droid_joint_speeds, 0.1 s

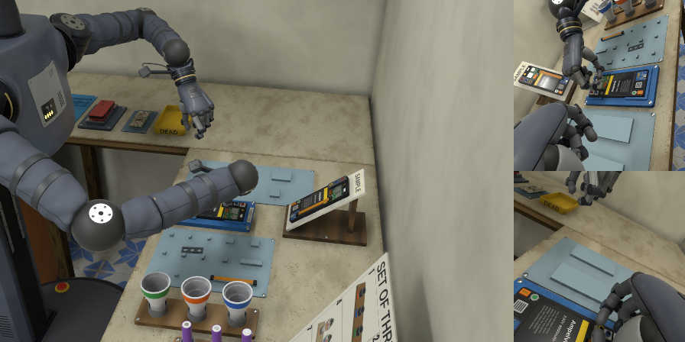R joints 64 22 -71 72 108 -65 -48, 526 17 844, -23 17 -96, 3 98 17, 0, tips 17 35 106, 19 56 108, 7 44 64, -10 41 58, -22 41 52. L joints 60 72 -65 135 73 -58 15, 404 187 922, 0 0 -100, -67 74 0, 23, tips 16 -20 107, 17 -73 108, 6 -43 74, -10 -40 66, -22 -39 59. Torso joints 650. Base. Camera 714 -1049 1644, -9 83 -55, 99 13 3

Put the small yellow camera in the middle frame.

[-0.05, -0.15, -0.02, -0.17, -0.05, 0.05, -0.07, 1.00, 0.000, 0.000, 0.000, 0.000, 0.000, 0.000, 0.000, 0.000, 0.000, 0.000, 0.000, 0.000, 0.000, 0.000, 0.000, 0.00, 0.00, 0.00, 0.00, 0.00, 0.00, 0.00, 0.76, 0.000, 0.000, 0.000, 0.000, 0.000, 0.000, 0.000, 0.000, 0.000, 0.000, 0.000, 0.000, 0.000, 0.000, 0.000, 0.000, 0.000, 0.000, 0.00]
